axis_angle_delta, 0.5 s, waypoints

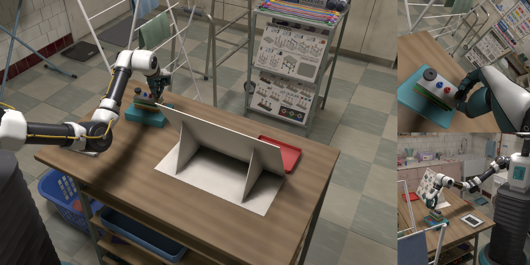R 598 -463 131, -1 -1 -100, 99 -16 -1, 20, tips 16 29 124, 24 64 125, 6 64 124, -9 40 58, -21 40 53. Base. Camera -614 -804 993, 75 11 -65, 14 -99 -1

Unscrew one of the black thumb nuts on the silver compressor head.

position: 0.0 0.0 0.0; rotation: 0.02 0.00 1.00 42.5; gripper: 0.5; thumb: -0.1 0.4 -0.1; index: 0.0 -0.2 -0.1; middle: 0.0 -0.2 0.0; ring: 0.0 0.0 0.0; little: 0.0 0.0 -0.1
base: 0.0 0.0 0.0
